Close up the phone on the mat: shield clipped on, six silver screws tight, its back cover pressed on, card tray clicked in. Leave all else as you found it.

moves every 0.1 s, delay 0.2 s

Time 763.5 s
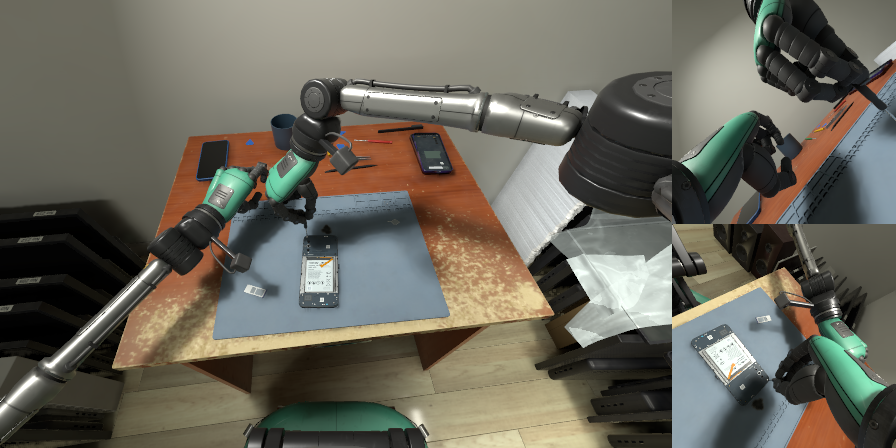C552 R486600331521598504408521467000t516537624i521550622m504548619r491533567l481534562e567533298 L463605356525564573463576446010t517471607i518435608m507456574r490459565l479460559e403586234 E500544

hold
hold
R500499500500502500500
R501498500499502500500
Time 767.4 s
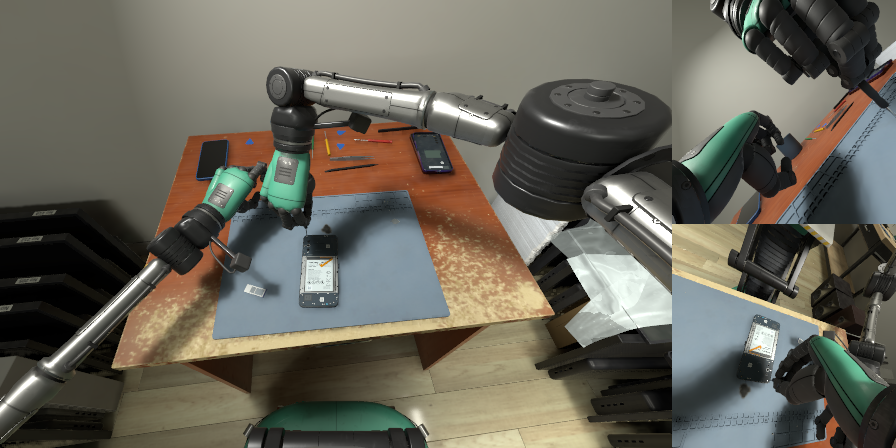C552 R487599331509598518471520407000t516537624i521550622m504548619r491533567l481534562e551534298 L463605355525564573463576446010t517471607i518435608m507456574r490459565l479460559e403586234 E500544

hold
R500500500500502500500
R500500500500504500500
hold
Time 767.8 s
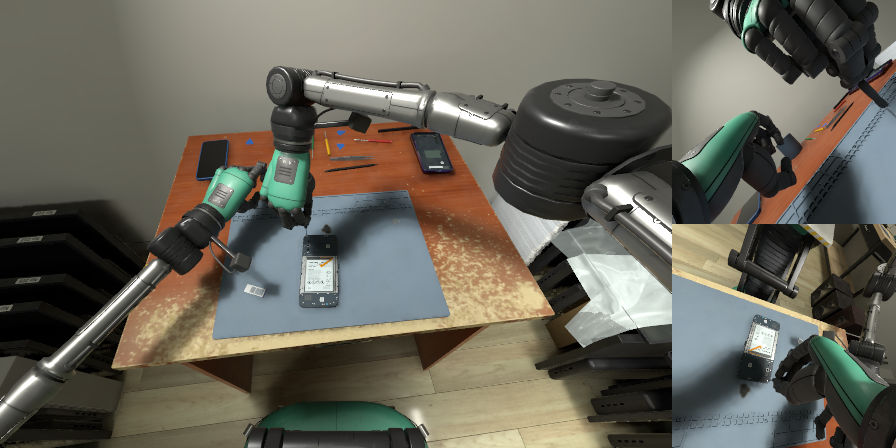C552 R487599331509598518470520407000t516537624i521550622m504548619r491533567l481534562e551534298 L463605355525564573463576446010t517471607i518435608m507456574r490459565l479460559e403586234 E500544

hold
R500500500
hold
R500501500
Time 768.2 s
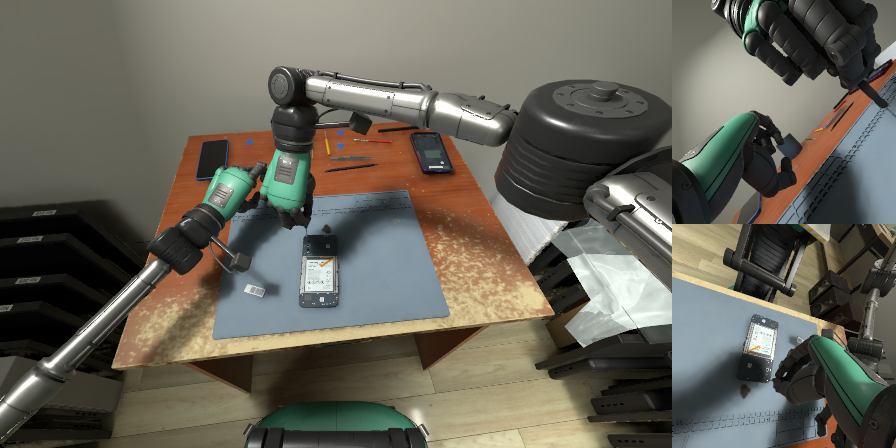C552 R487599331510598518467520408000t516537624i521550622m504548619r491533567l481534562e552535298 L463605355525564573463576446010t517471607i518435608m507456574r490459565l479460559e403586234 E500544

hold
hold
hold
R500499500
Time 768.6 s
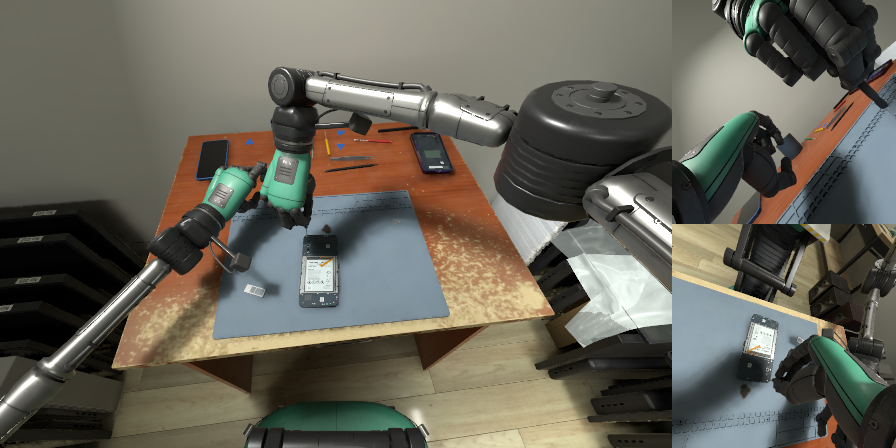C552 R487599331510598518467520408000t516537624i521550622m504548619r491533567l481534562e552535298 L463605355525564573463576446010t517471607i518435608m507456574r490459565l479460559e403586234 E500544

hold
R500499500500501500500
R500499499500502500500
R500499499500502500500
